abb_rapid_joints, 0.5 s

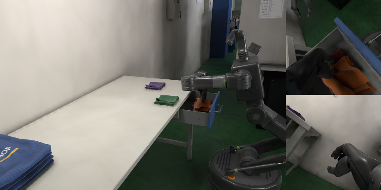R joints 49 112 -99 125 -85 -56 165, 367 -470 739, 71 2 -71, 71 0 71, 34, tips 15 22 124, 21 72 126, 4 72 125, -12 71 122, -27 74 109. L joints 97 5 -95 105 78 -69 11, 358 -107 706, 1 33 -94, 1 94 33, 7, tips 14 -32 125, 22 -55 127, 4 -55 127, -13 -52 122, -29 -54 110. Torso joints 128. Base. Camera 67 1734 1405, 39 -86 -33, -92 -40 -3
T_ROB_R: MoveAbsJ [48.6,111.6,-98.9,124.5,-85.3,-56.5,165.2], vmax, fine, tool0;
T_ROB_R: g_MoveTo 34.2;
T_ROB_R: Set_thumb [14.9,22.4,124.4];
T_ROB_R: Set_index [20.6,71.6,125.6];
T_ROB_R: Set_middle [4.4,71.7,125.5];
T_ROB_R: Set_ring [-12.4,71.3,121.6];
T_ROB_R: Set_little [-27.3,73.5,109.2];
T_ROB_L: MoveAbsJ [97.4,4.6,-94.9,104.6,78.1,-69.2,10.8], vmax, fine, tool0;
T_ROB_L: g_MoveTo 7.3;
T_ROB_L: Set_thumb [13.6,-32.5,124.7];
T_ROB_L: Set_index [21.8,-54.6,126.8];
T_ROB_L: Set_middle [4.1,-55.0,127.5];
T_ROB_L: Set_ring [-13.2,-52.4,122.2];
T_ROB_L: Set_little [-28.9,-54.1,110.2];
Set_torso [127.8];
Set_base [0.0,0.0,0.0];

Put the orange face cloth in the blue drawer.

T_ROB_R: g_MoveTo 34.6;
T_ROB_R: Set_thumb [14.8,22.5,124.4];
T_ROB_R: Set_index [20.6,71.5,125.7];
T_ROB_R: Set_middle [4.4,71.7,125.1];
T_ROB_R: Set_ring [-12.1,70.7,121.1];
T_ROB_R: Set_little [-27.4,73.7,109.2];
T_ROB_L: MoveAbsJ [96.5,7.1,-94.5,106.7,76.3,-64.5,10.8], vmax, fine, tool0;
T_ROB_L: g_MoveTo 39.2;
T_ROB_L: Set_thumb [14.7,-20.6,124.4];
T_ROB_L: Set_index [21.0,-73.5,125.2];
T_ROB_L: Set_middle [3.9,-72.6,125.7];
T_ROB_L: Set_ring [-12.4,-72.9,121.5];
T_ROB_L: Set_little [-27.5,-73.9,109.3];
